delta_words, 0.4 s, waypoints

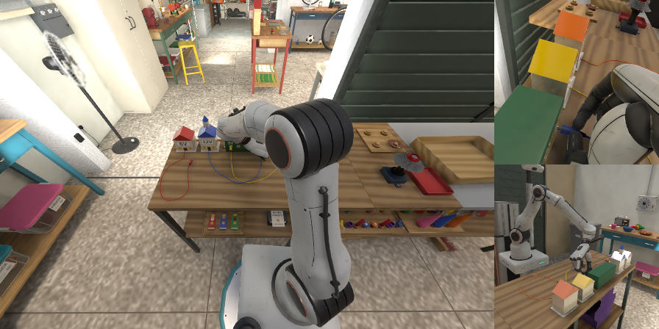R 75 615 607, 4 93 38, 100 -1 -8, 0, tips 24 52 155, 26 78 157, 9 64 89, -15 61 80, -32 59 73. Camera 1516, 0 77 64, 100 0 0

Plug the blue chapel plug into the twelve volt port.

R away 7 tipaway 0t502514493i503487492m500500500r500500500l501500500
